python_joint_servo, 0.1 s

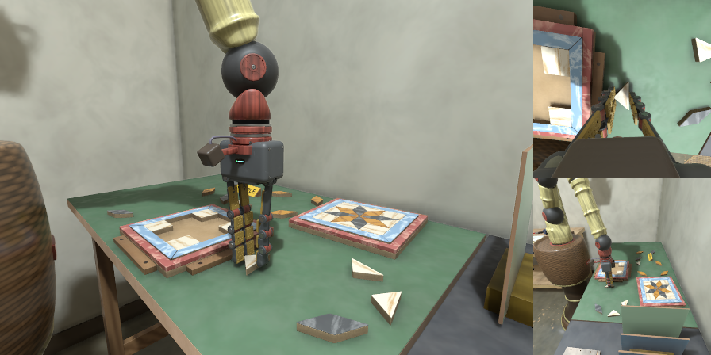R joints 30 21 41 97 0 21 -44, 455 -244 850, 0 0 -100, 25 -97 0, 27. Torso joints 288. Camera 206 -588 1059, 62 76 -20, 77 -63 0
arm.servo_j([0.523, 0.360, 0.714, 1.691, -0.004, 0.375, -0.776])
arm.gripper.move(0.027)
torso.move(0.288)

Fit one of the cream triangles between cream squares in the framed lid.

arm.servo_j([0.508, 0.314, 0.706, 1.724, -0.004, 0.396, -0.752])
arm.gripper.move(0.023)
